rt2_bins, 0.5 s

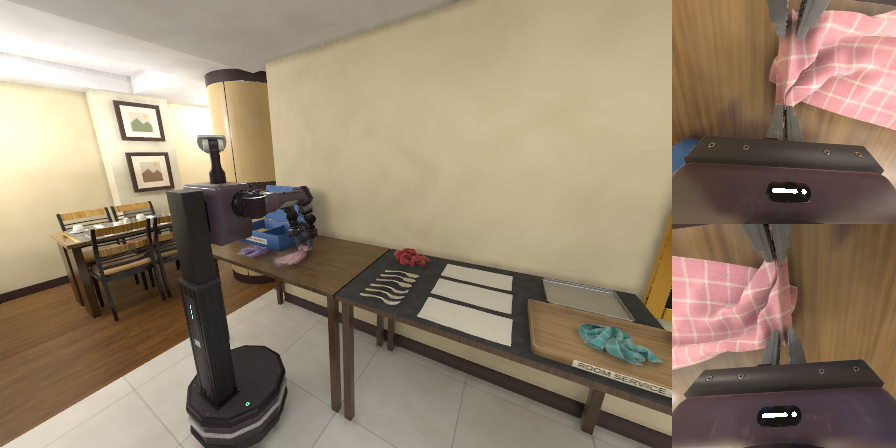R 627 -55 51, 9 12 -99, 100 0 9, 11. L 626 50 51, 9 -13 -99, -100 -1 -9, 3. Base. Camera -634 -1132 656, 80 54 -26, 56 -83 -3

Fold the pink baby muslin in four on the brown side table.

0 122 106 154 144 138 130 151 124 128 141 128 128 128 244 128 128 128
